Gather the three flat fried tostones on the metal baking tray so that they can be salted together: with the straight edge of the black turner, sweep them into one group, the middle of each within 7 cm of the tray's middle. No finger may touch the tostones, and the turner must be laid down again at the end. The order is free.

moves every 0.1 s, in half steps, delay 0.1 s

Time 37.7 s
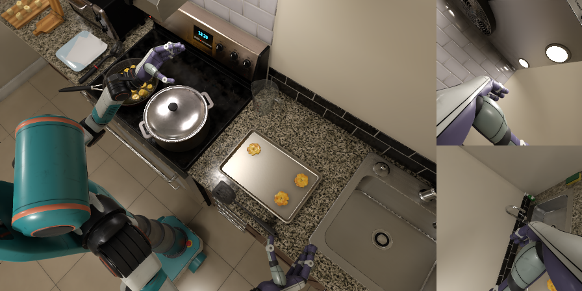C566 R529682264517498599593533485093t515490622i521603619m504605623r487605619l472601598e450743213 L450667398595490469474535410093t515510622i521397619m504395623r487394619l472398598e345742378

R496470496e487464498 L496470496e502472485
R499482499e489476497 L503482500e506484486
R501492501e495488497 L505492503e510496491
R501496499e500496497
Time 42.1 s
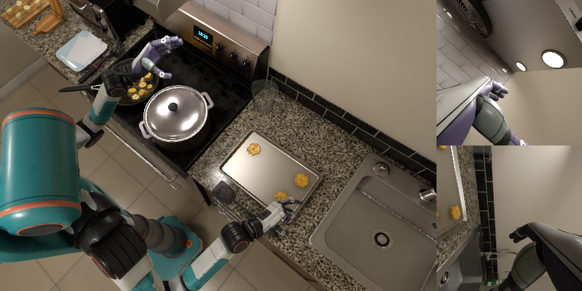C566 R538751291575565485544468584093t515490622i523603619m506605623r491532578l482532571e433749227 L450663398595490469475535410093t515510622i521397619m504395623r487394619l472398598e346739375

R438586515504512555500
R438574518501510550500 L503500500
R441562518500510543500
R444548515501508537500
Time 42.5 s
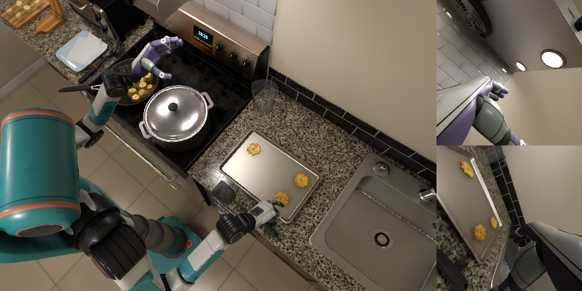C566 R523769295544588481560486579093t515490622i523603619m506605623r491532578l482532571e429751232 L450663397594490469474535410093t515510622i521397619m504395623r487394619l472398598e347739375

R450536513501506531500
R461528510500504524500e498502510
R471520510499502517500e501502504
R481510506499502511500
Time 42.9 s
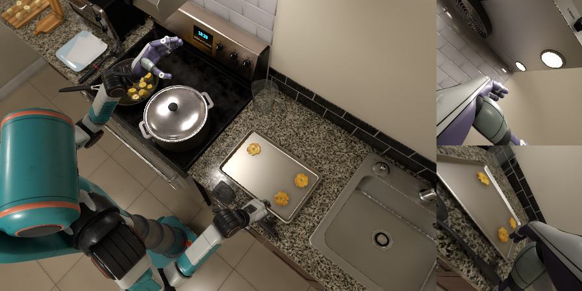C566 R514777297526594480564498577093t515490622i523603619m506605623r491532578l482532571e428752235 L450663397594490469474535410093t515510622i521397619m504395623r487394619l472398598e347739375

R490504501
hold
hold
hold
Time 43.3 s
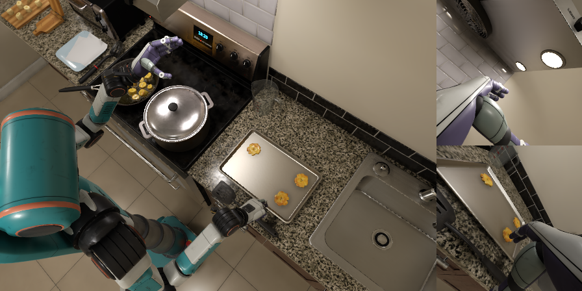C566 R512777298524595480565500576093t515490622i523603619m506605623r491532578l482532571e428752236 L450663397594489469474535410093t515510622i521397619m504395623r487394619l472398598e347739375

hold
R503514497t500504500i500497501m500497500e511494482 L499500499
R507530493t500507500i500494502m500493500e517488468
R509538489t500510500i500491503m500490500e510490475
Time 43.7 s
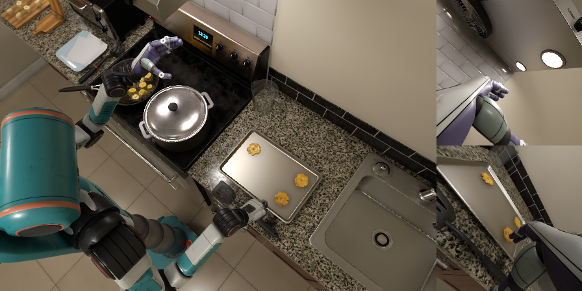C566 R513780297524595480565500576092t515494622i523600620m506602623r491532578l482532571e430751232 L450663397594489469474535410093t515510622i521397619m504395623r487394619l472398598e347739375

R509542489t500510500i500492502m500489500
R509540489500500500500t500510500i500491502m500489500
R508536491t500511500i500491501m500489500
R506530492t500510500i500490501m500489500
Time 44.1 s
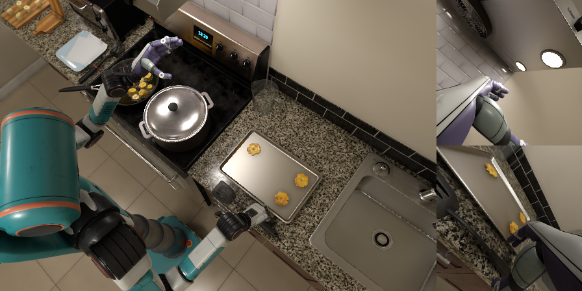C566 R515789295524595480565500576066t515507622i523589623m506588623r491532578l482532571e430750230 L450663397594489469474535410093t515510622i521397619m504395623r487394619l472398598e347739375

R505526493t500508500i500490500m500489500 L501498499
R503520495t500506500i500489500m500490500 L500498500
R504516496t500505500i500491500m500495500
R503514495t500506500i500496500m500496500
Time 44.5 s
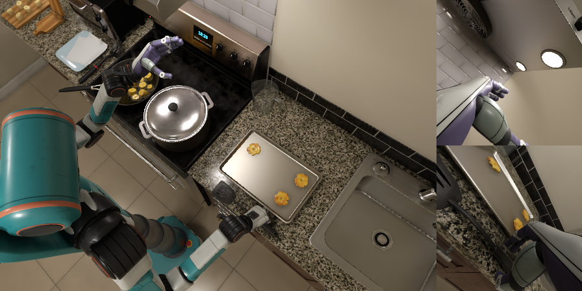C566 R516794294523595480565500576044t515516622i523576623m506575623r491532578l482532571e430750230 L450663398595489469474535410093t515510622i521397619m504395623r487394619l472398598e347739375

R502512496t500501500m500499500
R502508496t500507498i500493499m500492498r500499498l501500499 L499500499
Rt500497500i500498500m500499500r500499500l501500500 L500500500
Rt499500500
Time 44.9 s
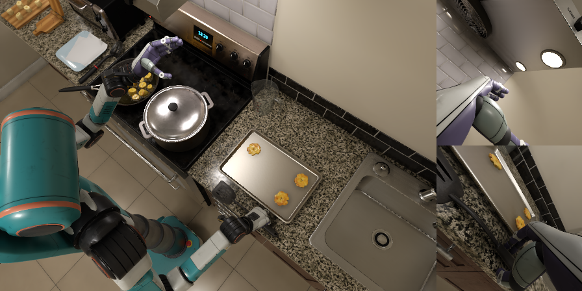C566 R517796293524595480565500576035t515521621i523571623m506570622r491531578l482532570e430750230 L450663397594489469474535410093t515510622i521397619m504395623r487394619l472398598e347739375

Rt500500501m500502500
Rt501514497i500495499m500494498r500499497l501500498
Rt502522494i499489498m500488497r500499496l501499496
R497502497t502525491i499486497m500486496r500499496l502499496
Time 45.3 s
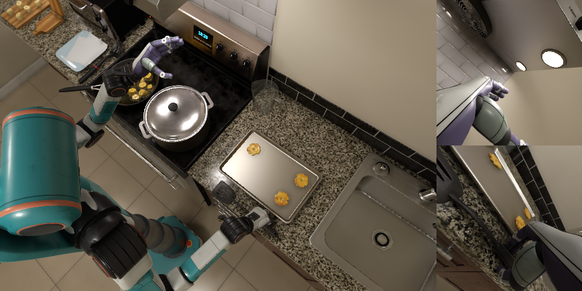C566 R517796293523595480565500576020t516531619i523567622m506566621r491530576l482532568e429750230 L451663397594489469474535410093t515510622i521397619m504395623r487394619l472398598e347739375

R499502501t502518494i499489498m500489497r500499496l502499496
R501500504i499490498m499490497r500499496l502500496 L500500503
R501500504t502517494i499490498m499490497r500499496l501499496
Rt502519493i499489498m500489497r500499496l501499496
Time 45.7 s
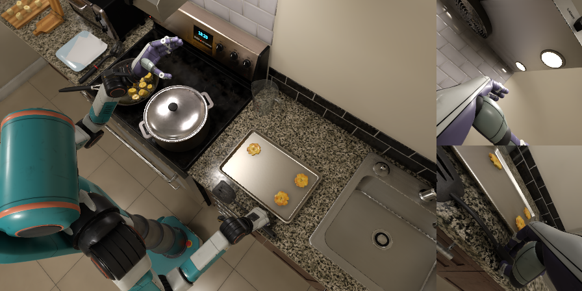C566 R517796293524595480565500576016t516533620i523564622m506563621r492529572l484531562e430750230 L450663397594489469474535410093t515510622i521397619m504395623r487394619l472398598e347739375

R500502500t502520492r500499496l500500497
Rt502521491i499488497m500489496r500499496l500500498 L500500500
Rr500499496l500500498
hold
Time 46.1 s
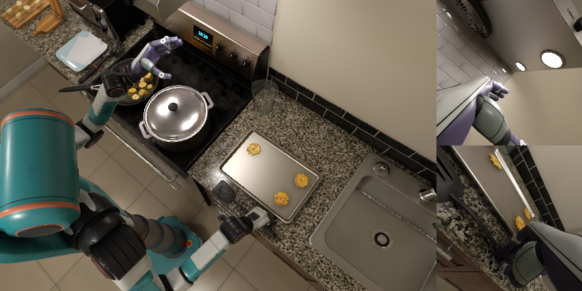C566 R517796294524595480565500576015t516533620i524563623m507563622r492528568l484530559e430750230 L450663397594489469474535410093t515510622i521397619m504395623r487394619l472398598e347739375

Rr500500497l500501499
hold
hold
Rr500501497
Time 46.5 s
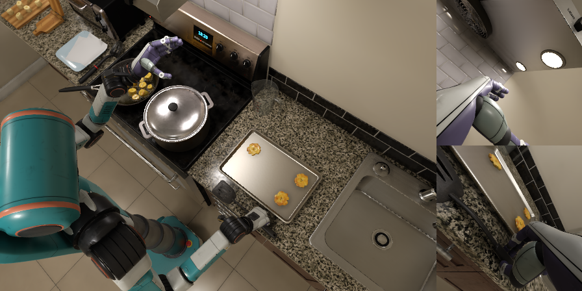C566 R517796294524595480565500576015t516533620i524563623m507563622r492528566l483531557e430750230 L450663397594489469474535410093t515510622i521397619m504395623r487394619l472398598e347739375

hold
hold
hold
R499484499499500499500
